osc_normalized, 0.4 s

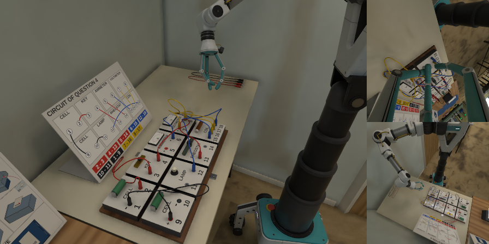R 438 -225 168, -13 55 -82, -21 80 57, 20, tips 0 -1 197, 23 13 199, 18 -11 178. Base. Camera 444 753 711, 9 -79 -60, -99 -12 0

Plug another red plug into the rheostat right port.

[0.089, -0.287, 0.000, -0.215, 0.265, -0.303, 0.78, 0.000, 0.000, 0.000, 0.000, 0.000, 0.000, 0.000, 0.000, 0.000, 0.000, 0.000, 0.000]
